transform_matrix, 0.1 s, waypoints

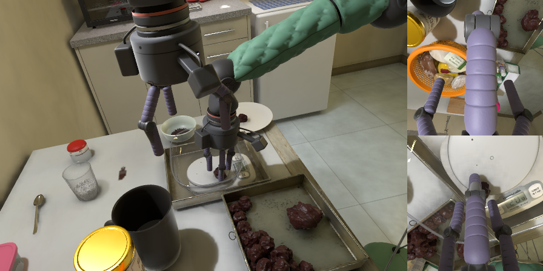R 591 304 831, 10 8 -99, 64 -77 0, 41. L 506 476 1084, 0 0 -100, 0 -100 0, 102. Camera 262 722 1312, 54 -62 -57, -81 -57 -14
right matrix: 0.759 0.644 0.097 0.591 0.638 -0.765 0.082 0.304 0.127 0.000 -0.992 0.831; gripper: 0.041
left matrix: 1.000 0.001 -0.002 0.506 0.001 -1.000 -0.002 0.476 -0.002 0.002 -1.000 1.084; gripper: 0.102

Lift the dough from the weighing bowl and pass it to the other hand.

right matrix: 0.759 0.644 0.099 0.591 0.638 -0.765 0.082 0.304 0.129 0.001 -0.992 0.822
left matrix: 1.000 0.000 -0.001 0.506 0.000 -1.000 -0.001 0.476 -0.001 0.001 -1.000 1.084
